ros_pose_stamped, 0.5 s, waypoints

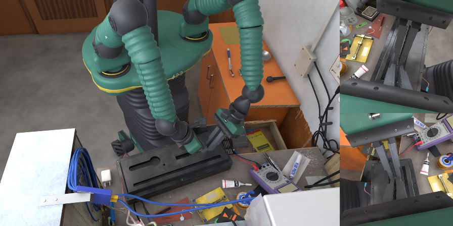R 473 -63 113, 12 53 -84, 99 -16 4, 4. L 477 -33 106, -5 -54 -84, -99 15 -4, 10. Base. Camera 827 -453 942, -53 36 -77, 56 83 0
right_pose: {position: {x: 0.4730, y: -0.0630, z: 0.1126}, orientation: {x: -0.727, y: -0.625, z: -0.226, w: 0.170}}
right_gripper: {position: 0.0039}
left_pose: {position: {x: 0.4774, y: -0.0333, z: 0.1064}, orientation: {x: 0.620, y: -0.733, z: 0.195, w: 0.201}}
left_gripper: {position: 0.0098}
base: {forward: 0.0000, left: 0.0000, turn_left: 0.000}

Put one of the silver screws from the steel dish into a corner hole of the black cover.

right_pose: {position: {x: 0.4653, y: -0.0944, z: 0.1264}, orientation: {x: -0.684, y: -0.676, z: -0.231, w: 0.149}}
right_gripper: {position: 0.0005}
left_pose: {position: {x: 0.4848, y: 0.0015, z: 0.1312}, orientation: {x: 0.620, y: -0.733, z: 0.196, w: 0.201}}
left_gripper: {position: 0.0099}
base: {forward: 0.0002, left: -0.0001, turn_left: 0.001}
